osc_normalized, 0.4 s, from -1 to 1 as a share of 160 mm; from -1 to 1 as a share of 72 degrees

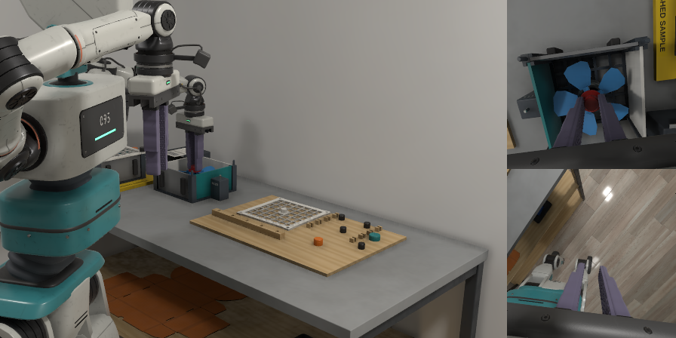R 330 -175 1189, 0 0 -100, 0 -100 0, 26. L 112 716 932, 0 0 -100, -86 51 0, 25. Base. Camera 761 -1284 1521, -21 94 -27, 97 23 2

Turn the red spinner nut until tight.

[0.000, 0.000, 0.000, 0.000, 0.000, 0.000, 0.60, 0.000, 0.000, 0.000, 0.000, 0.000, -0.004, 0.44, 0.000, 0.000, 0.000]
